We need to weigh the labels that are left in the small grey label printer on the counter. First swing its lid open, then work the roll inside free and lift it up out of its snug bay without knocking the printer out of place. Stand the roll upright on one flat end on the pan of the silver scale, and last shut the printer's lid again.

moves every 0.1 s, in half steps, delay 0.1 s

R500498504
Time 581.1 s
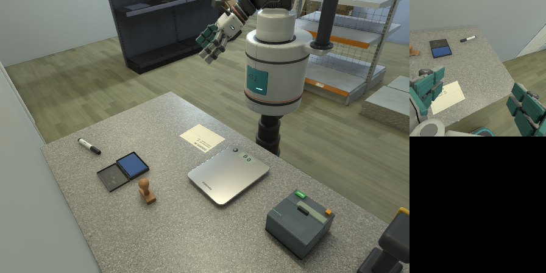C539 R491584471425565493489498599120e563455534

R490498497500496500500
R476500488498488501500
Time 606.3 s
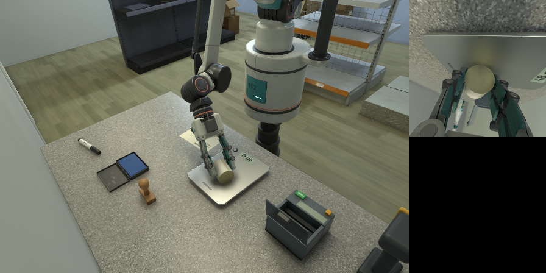C539 R502644391527571435592501539048e519508479

R501490504501496504490
R501476502504490511500
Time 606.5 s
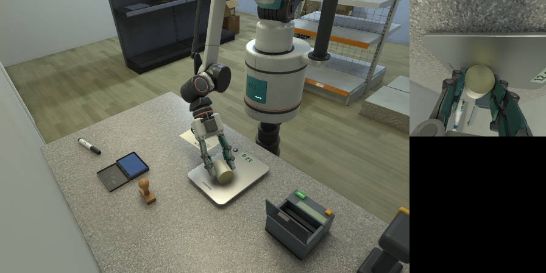C539 R502644391527571435592500539048e519508479

R503470501507486519500
R503474501510484524500
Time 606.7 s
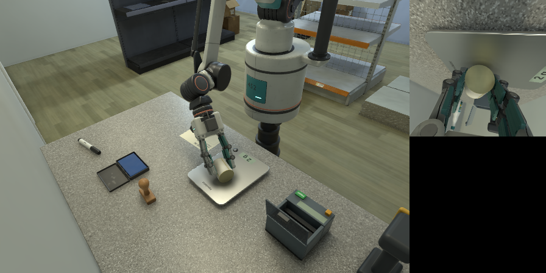C539 R502642391527573437591503542048e521506480

R502482499509480527500
R502488499509480527500
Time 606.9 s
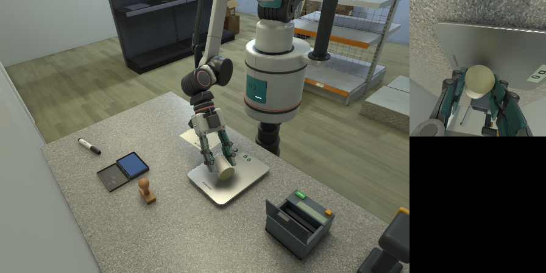C539 R502640391524578442587510548048e524502481

R503490501510480526500
R501488502510480526500
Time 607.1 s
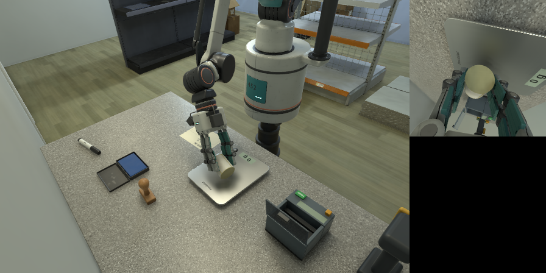C539 R502639391520582446581516556048e527500482

R503488501510480526500
R503490501510482526500
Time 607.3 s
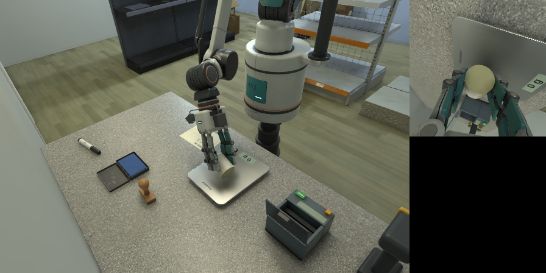C539 R503638391516586452575522563048e530498482

R503490501509482527500
R503490501509480527500
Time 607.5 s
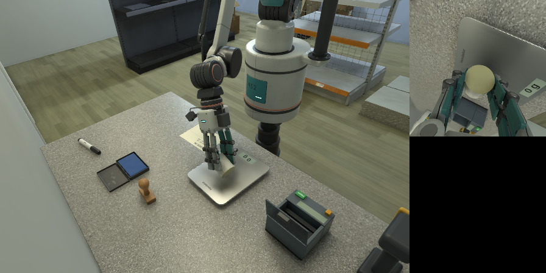C539 R503637391510589456568526569048e532497482

R504492500510480526500
R503494501510480526500
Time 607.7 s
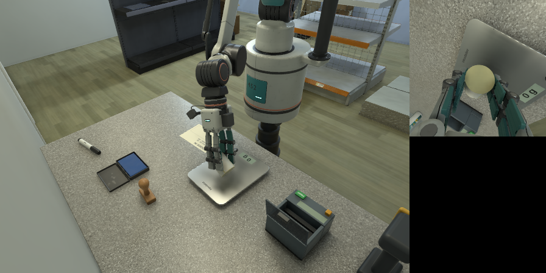C539 R503636390504592460559530575048e535495482

R503494501510480526500
R503494503510482526500
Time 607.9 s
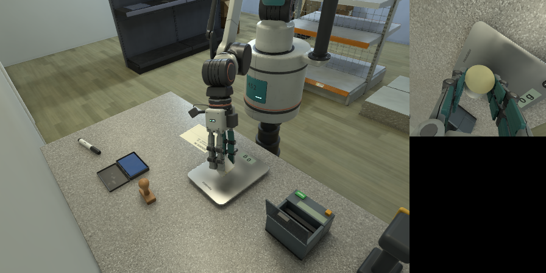C539 R503636390498593464550532581048e538495481

R505496502510480526500
R504496500509480527500
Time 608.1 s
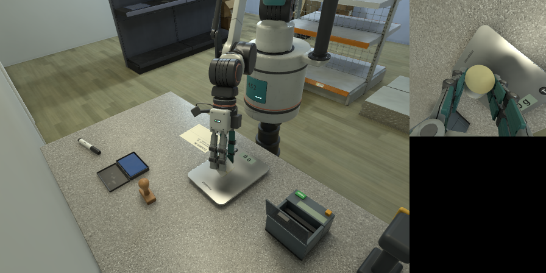C539 R504636390491594468540533585048e540494481

R503498501509480527500
R503500503510480526500
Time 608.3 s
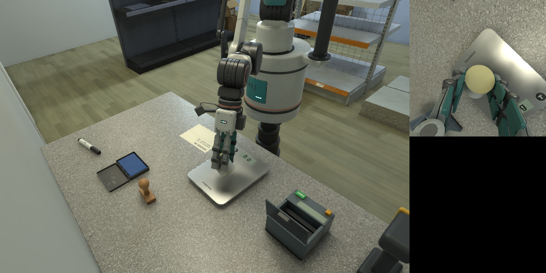C539 R504636390484594470530533589048e543494480

R503500503510482526500
R503500501510482526500
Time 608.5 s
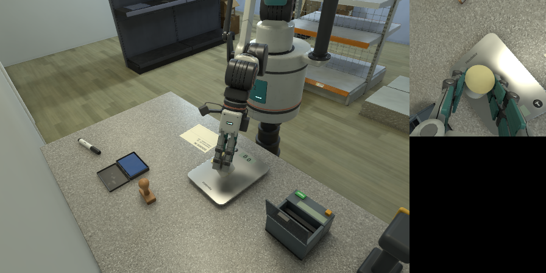C539 R504636390476593472519532593048e545495479

R503502501511480528500
R503502503510480526500
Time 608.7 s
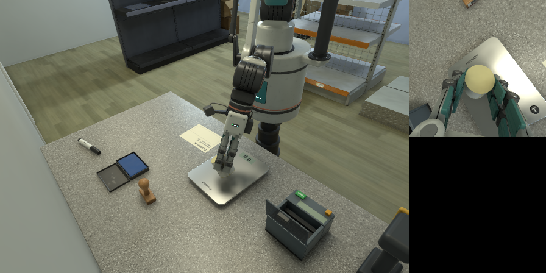C539 R505637390469591474509530595048e547495477

R503502503510480526500
R503504503510480526500
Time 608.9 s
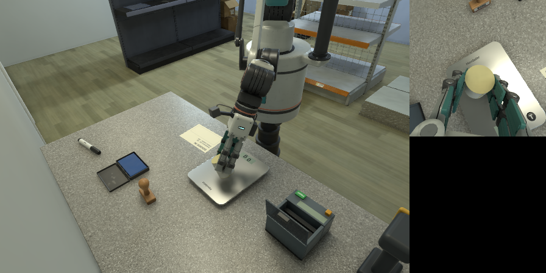C539 R505637390461589475499526597048e549497475

R503504503510482526500
R503504503510482526500
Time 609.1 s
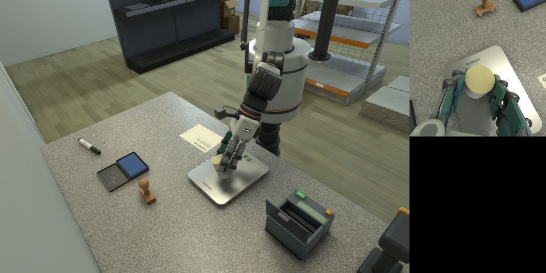C539 R505638390454586476488521597048e551498473

R503504503510480526500
R503504503510480526500
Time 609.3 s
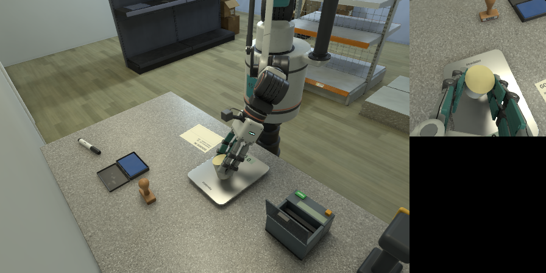C539 R505639390448582476480516597048e553500471

R501508504510482526500
R501514504509482522500
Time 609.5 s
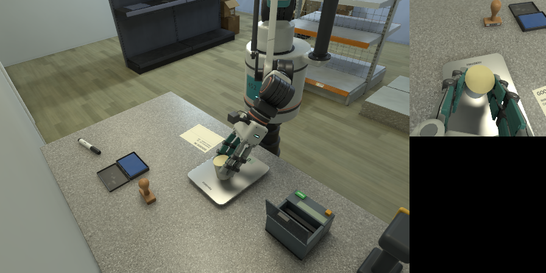C539 R506640390441577475471509595048e554502469

R501516502506488515500
R501514504503496507500
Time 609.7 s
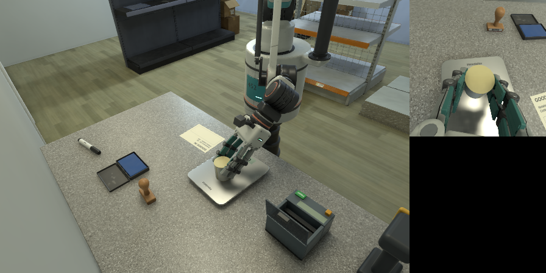C539 R506642390437572473463503593048e556506466

R501510504501498502526
hold
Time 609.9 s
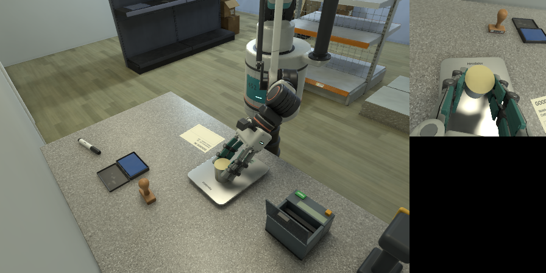C539 R506643390434570473461500592048e556508464

hold
hold
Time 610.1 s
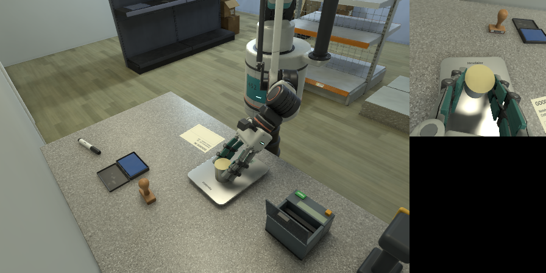C539 R506644390435570472461500592058e556508464

hold
hold
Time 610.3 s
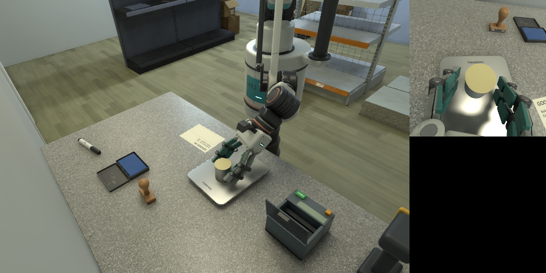C539 R506645390435571472461500592074e556509464

hold
hold
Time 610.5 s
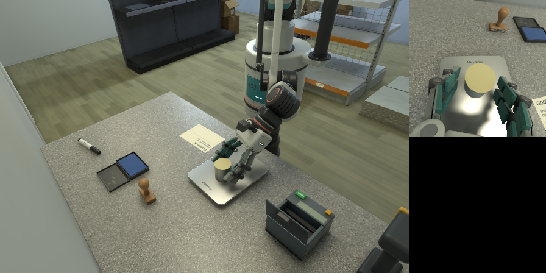C539 R506645390435571472461500592074e556508464

R504480505
R509460507500500500503
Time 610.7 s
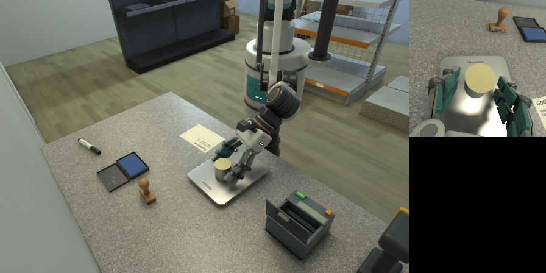C539 R506645390435571472461500592074e556508464

R514438509
R519424503500498500500
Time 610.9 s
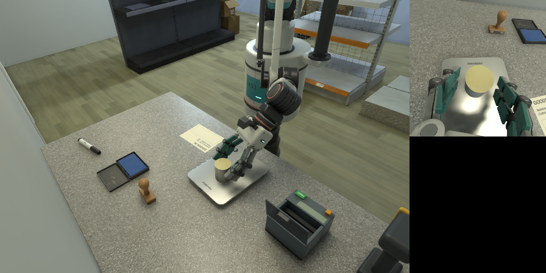C539 R507641390435571472461500592074e557505466

R517422478498494501500
R512430450498490501494
